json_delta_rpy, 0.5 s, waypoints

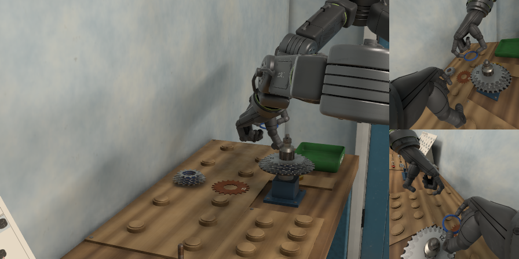R 453 14 164, -22 32 -92, 82 58 0, 24, tips 13 14 91, 14 64 91, 5 37 55, -9 36 49, -18 34 45. L 429 132 157, -13 -23 -96, -86 51 0, 30, tips 13 -10 91, 13 -68 91, 5 -37 63, -8 -34 56, -18 -33 50. Base. Camera 155 1147 498, 37 -88 -28, -92 -39 -1

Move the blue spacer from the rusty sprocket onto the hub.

{"right": {"position": {"x": -41.6, "y": -7.4, "z": -24.1}, "rotation": {"roll": -0.1, "pitch": 0.5, "yaw": 0.1}, "grip": 0.10, "thumb": {"thumb_x": 0.0, "thumb_y": 3.0, "thumb_z": -1.0}, "index": {"index_x": 1.0, "index_y": -4.5, "index_z": -1.0}, "middle": {"middle_x": 0.0, "middle_y": -0.1, "middle_z": 0.0}, "ring": {"ring_x": 0.0, "ring_y": 0.4, "ring_z": -1.4}, "little": {"little_x": 1.0, "little_y": 1.0, "little_z": -1.0}}, "left": {"thumb": {"thumb_x": 0.0, "thumb_y": -0.4, "thumb_z": 0.0}, "index": {"index_x": 0.0, "index_y": -0.1, "index_z": 0.0}, "middle": {"middle_x": -0.7, "middle_y": 0.0, "middle_z": -0.5}, "ring": {"ring_x": -0.3, "ring_y": -0.1, "ring_z": -0.2}, "little": {"little_x": 0.3, "little_y": 0.7, "little_z": -0.5}}}
